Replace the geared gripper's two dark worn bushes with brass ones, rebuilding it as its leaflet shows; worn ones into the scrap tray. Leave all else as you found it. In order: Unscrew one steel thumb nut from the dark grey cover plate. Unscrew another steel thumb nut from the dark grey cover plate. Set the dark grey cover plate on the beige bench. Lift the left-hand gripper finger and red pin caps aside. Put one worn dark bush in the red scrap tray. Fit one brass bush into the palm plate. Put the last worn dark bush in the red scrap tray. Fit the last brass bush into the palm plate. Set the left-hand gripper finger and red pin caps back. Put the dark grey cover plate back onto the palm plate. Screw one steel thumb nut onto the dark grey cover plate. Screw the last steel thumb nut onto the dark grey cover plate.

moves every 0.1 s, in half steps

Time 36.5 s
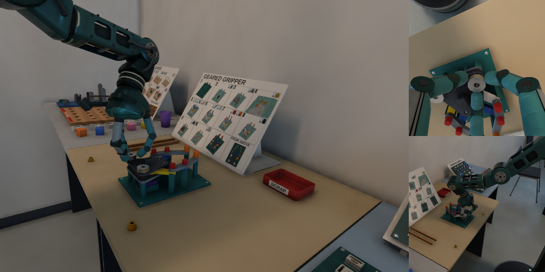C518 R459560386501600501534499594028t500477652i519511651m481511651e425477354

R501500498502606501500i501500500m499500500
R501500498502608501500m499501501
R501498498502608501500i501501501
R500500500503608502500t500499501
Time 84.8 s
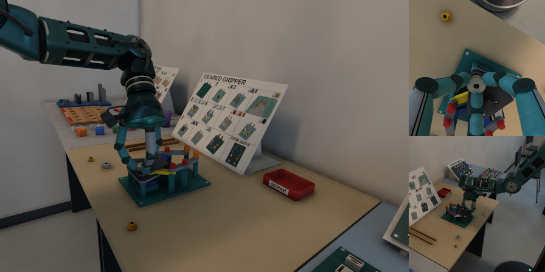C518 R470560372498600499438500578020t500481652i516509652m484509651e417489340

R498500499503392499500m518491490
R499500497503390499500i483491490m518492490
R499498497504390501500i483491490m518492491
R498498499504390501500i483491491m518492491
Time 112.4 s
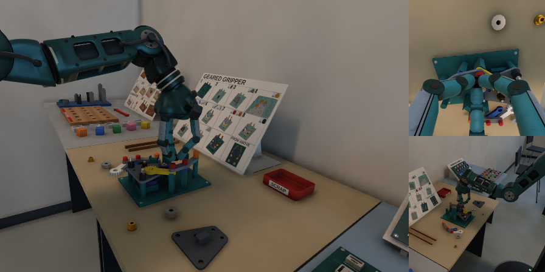C518 R489556377500600500400500500007t500488652i510506651m490506652e421505335

R578498417i490496495m509496496
R578500417i490496495m509497496
R575504418500502500500i490496494m509497495
R573508421i490496494m509497495
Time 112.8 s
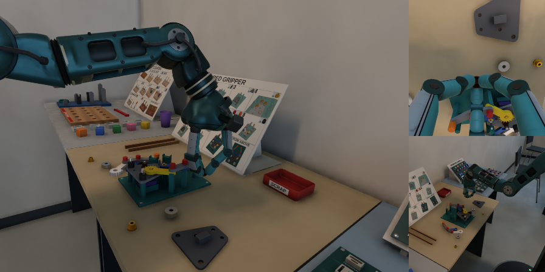C518 R506556360499600500400499501007t500488652i510506651m490506652e430502330

R568514428i489495494m510496495
R552518444t500509495i487495493m511496494
R531520465t500511494i486494492m512495493
R513516485i485494492m513495493
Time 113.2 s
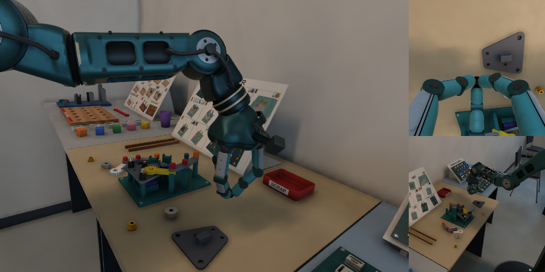C518 R517560348499600500400499501007t500488651i510506651m490506652e437498326

Rt500507497i490496495m509497496
R500502500i490497495m508497496
Ri490497495m509497496
Rt500508496i490497495m509497496
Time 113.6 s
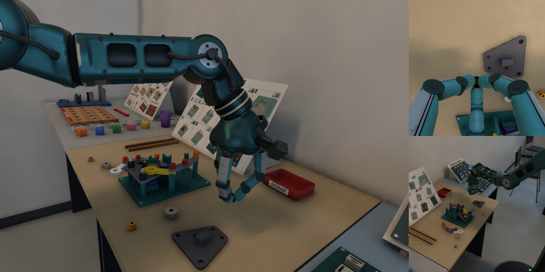C518 R517561347500600500400500501007t500488652i510506651m490506652e438498325

Ri490497495m509498496 B503500500
Ri489497495m509498496 B512500499
Ri489497495m509498496 B525500498
Ri489497495m509498496 B537500497
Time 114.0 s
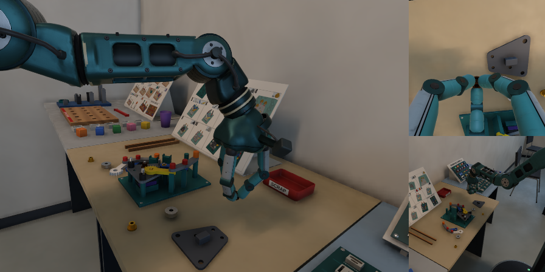C518 R520560349500600500400500502007t500488652i510506651m490506652e441498329

Ri489497494m509498495 B547500497
Ri489497494m509498495 B556500496
Ri489497494m509498496 B562500495
Ri489497495m509498496 B566500494
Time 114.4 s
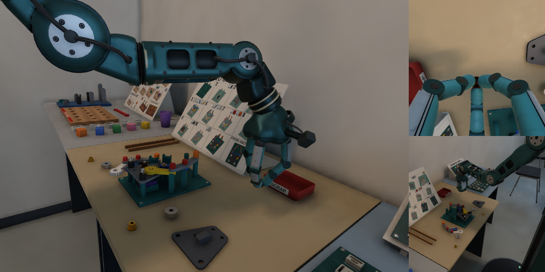C518 R537561365500600500400500503007t500488652i510506651m490506652e457498345

Ri489497495m509498496 B566500494
Ri489497495m509498496 B565500494
Ri489497494m509498496 B560500494
Ri489497494m509498496 B554500494
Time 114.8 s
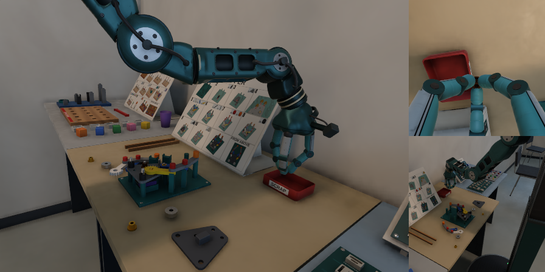C518 R556561383500600500400500505007t500488652i510506651m489506652e476498363

Ri489497494m509498496 B545500495
Ri489498495m510498496 B535500496
Ri489498495m510498496 B522500498
Ri489498495m510498496 B510500499
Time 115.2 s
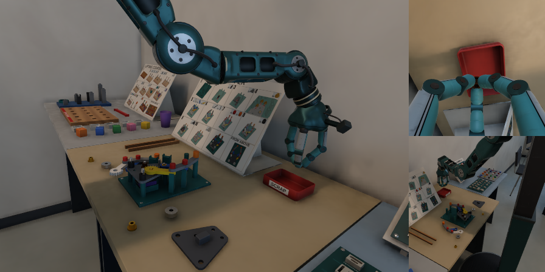C518 R568561392499600500400499506007t500488652i509505651m489506652e487498374

Ri489498495m510498496
Ri489498494m510498495
Ri489498494m510498495
Ri489498494m510498495
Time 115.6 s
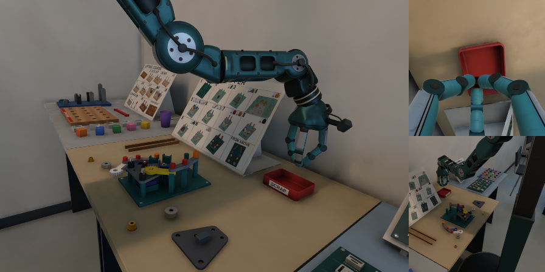C518 R568560392500600500400500506007t500488652i509505651m490506652e487498374

Ri489498495m510498496
Ri489498495m510498496
Ri489498495m510498495
Ri489498495m510498495
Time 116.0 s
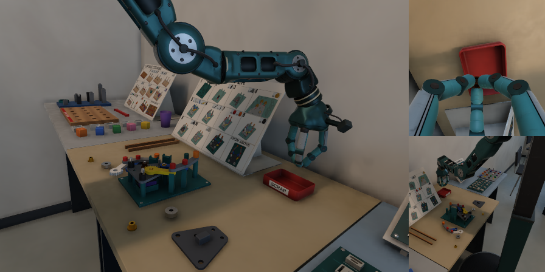C518 R568561392500600500400500506007t500488652i510506651m490506652e487498374

Ri489498495m510498495
Ri489498495m510498495
R500506500i489498495m510498495
R496520495i489498495m510498495
